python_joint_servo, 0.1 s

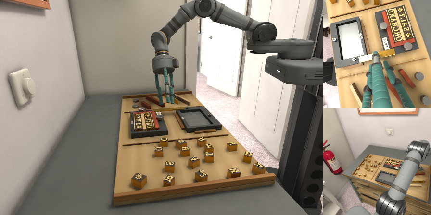R joints 2 -4 58 75 16 70 -172, 637 159 869, -13 49 -86, 74 63 25, 42. Torso joints 754. Base. Camera 568 1026 1182, 10 -92 -37, -99 -10 -3
arm.servo_j([0.034, -0.075, 1.008, 1.304, 0.275, 1.225, -3.004])
arm.gripper.move(0.042)
torso.move(0.754)
base.move(0.000, 0.000, 0.000)

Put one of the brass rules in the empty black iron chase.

arm.servo_j([0.036, -0.077, 1.018, 1.286, 0.266, 1.245, -3.013])
